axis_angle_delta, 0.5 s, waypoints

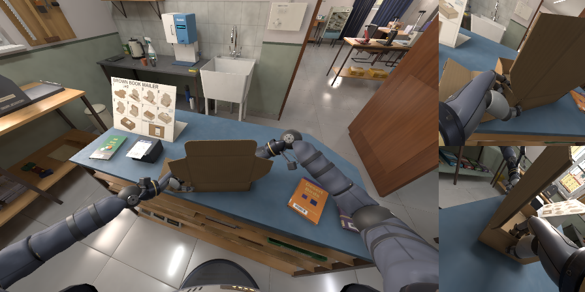R 499 -122 53, 0 18 -98, -1 98 18, 16, tips 12 34 126, 24 64 128, 2 65 130, -10 40 66, -21 39 60. L 446 110 50, -2 -88 -47, -100 4 -4, 26, tips 16 -18 124, 17 -76 125, 7 -43 66, -10 -41 60, -21 -40 55. Base. Head 0 46. Camera 129 -1 588, 70 0 -72, 0 -100 0

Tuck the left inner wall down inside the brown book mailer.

right position: 0.2 0.0 -0.3; rotation: -0.98 0.09 0.20 4.3; gripper: 0.0; thumb: 0.8 4.4 -2.3; index: -0.4 -2.5 -1.0; middle: 0.3 -2.6 -1.4; ring: 0.0 0.0 -0.5; little: 0.1 0.1 -0.5
left position: -0.1 -0.5 -0.5; rotation: -0.05 0.88 0.47 1.1; gripper: 1.0; thumb: 0.2 -1.1 -0.1; index: -0.1 0.9 -0.1; middle: 0.0 -0.2 -0.2; ring: 0.0 -0.1 -0.3; little: 0.0 -0.1 -0.3
base: 0.0 0.0 0.0
